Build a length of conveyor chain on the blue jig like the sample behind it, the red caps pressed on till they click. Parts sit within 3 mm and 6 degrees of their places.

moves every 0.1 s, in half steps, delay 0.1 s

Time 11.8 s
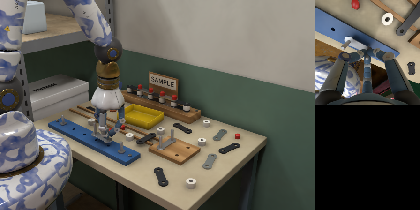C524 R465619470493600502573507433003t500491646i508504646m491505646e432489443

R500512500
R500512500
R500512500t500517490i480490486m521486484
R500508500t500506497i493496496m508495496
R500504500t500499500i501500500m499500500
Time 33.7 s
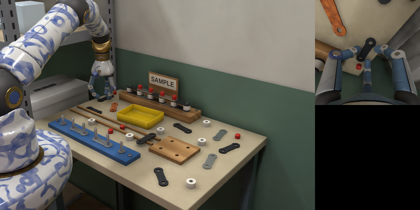C524 R448631571500600500422500562038t500473647i523514647m477514647e442534496

hold
Rt500503500i497498500m503498500
Rt500505500i495497500m505497500
hold
Rt500505500i495497500m505497500
Rt500505500i495497500m505497500
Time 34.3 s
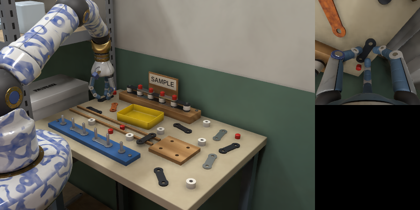C524 R448631571500600500422500562029t500478647i519511647m481511647e441535496

Rt500505500i495497500m505497500
Rt500500499i495497500m505497500
Rt500499499i495497499m505496499
Ri495496499m506496499
Ri495496499m505496499
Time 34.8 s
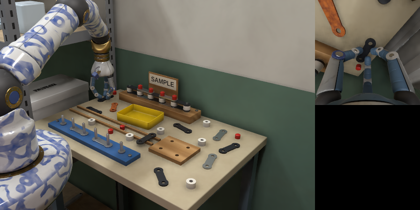C524 R447631571500600500422500562019t500478647i513508647m487508647e441535496

Ri496497500m505496500
Ri496497500m505496500
Rt500501500i496497500m505496500
Ri495497500m506496499
Ri495497500
